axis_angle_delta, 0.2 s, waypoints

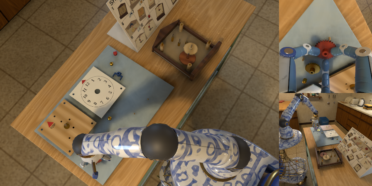R 479 255 36, 0 0 -100, 95 31 0, 28, tips 0 -22 132, 19 11 132, -19 11 132. Base. Camera 209 279 1213, 22 -28 -93, -82 -57 -3

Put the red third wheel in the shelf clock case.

position: 0.0 0.0 -0.8; rotation: 0.54 -0.81 0.24 0.2; gripper: 2.8; thumb: 0.0 0.0 0.0; index: 0.1 0.0 0.0; middle: 0.0 -0.1 0.0
